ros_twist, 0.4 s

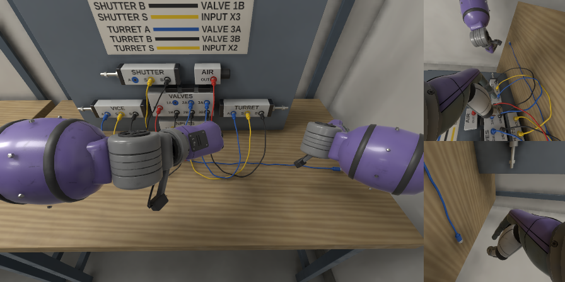R 558 -401 113, -7 -83 -56, 100 -9 1, 9, tips 15 30 124, 15 64 125, 6 44 74, -10 41 66. L 497 21 194, 74 11 -67, -24 96 -12, 9, tips 15 -30 125, 15 -64 125, 6 -44 74, -10 -40 67. Base. Head 0 45. Camera 163 -1 528, 71 0 -70, 0 -100 0

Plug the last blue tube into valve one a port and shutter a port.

right_twist: {linear: {x: 0.000, y: 0.000, z: 0.000}, angular: {x: 0.00, y: 0.00, z: 0.00}}
right_gripper: {position: 0.009}
right_thumb: {thumb_x: 0.000, thumb_y: 0.000, thumb_z: 0.000}
right_index: {index_x: 0.000, index_y: 0.000, index_z: 0.000}
right_middle: {middle_x: 0.000, middle_y: 0.000, middle_z: 0.000}
right_ring: {ring_x: 0.000, ring_y: 0.000, ring_z: 0.000}
left_twist: {linear: {x: 0.000, y: 0.000, z: 0.000}, angular: {x: 0.00, y: 0.00, z: 0.00}}
left_gripper: {position: 0.009}
left_thumb: {thumb_x: 0.000, thumb_y: 0.000, thumb_z: 0.000}
left_index: {index_x: 0.000, index_y: 0.000, index_z: 0.000}
left_middle: {middle_x: 0.000, middle_y: 0.000, middle_z: 0.000}
left_ring: {ring_x: 0.000, ring_y: 0.000, ring_z: 0.000}
cmd_vel: {linear: {x: 0.000, y: -0.046}, angular: {z: 0.000}}
head: {pan: 0.00, tilt: 0.00}
